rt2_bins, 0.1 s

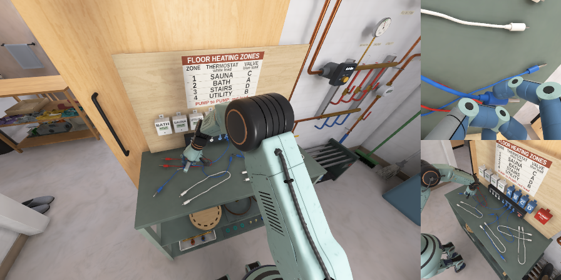R 521 177 88, -2 42 -91, -1 91 42, 21, tips 0 28 100, 13 4 134, -13 4 133. Base. Camera 53 186 685, 72 -21 -66, -28 -96 0

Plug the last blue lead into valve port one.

0 134 116 128 127 128 109 244 128 128 128 128 128 128 128 128 128 128 128 128
